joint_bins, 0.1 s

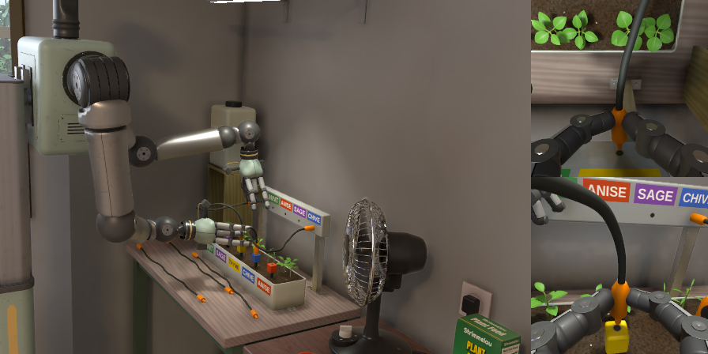R joints 6 -3 -61 69 69 -4 97, 560 -16 158, 98 -18 -10, -16 -97 16, 7, tips 0 -13 143, 23 79 145, 0 12 144, -23 78 145. L joints 39 -6 -4 65 -19 -100 -70, 683 136 211, 8 1 -100, 8 100 1, 4, tips 0 11 143, 23 -77 145, 0 -11 144, -23 -87 142. Torso joints 916. Base. Camera -318 -1597 751, 51 83 -22, 86 -51 5

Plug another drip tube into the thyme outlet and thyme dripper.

128 127 129 125 127 129 130 0 128 128 128 128 128 128 128 128 128 128 128 128 130 128 128 124 128 130 128 0 128 128 128 128 128 128 128 128 128 128 128 128 128 128 128 128
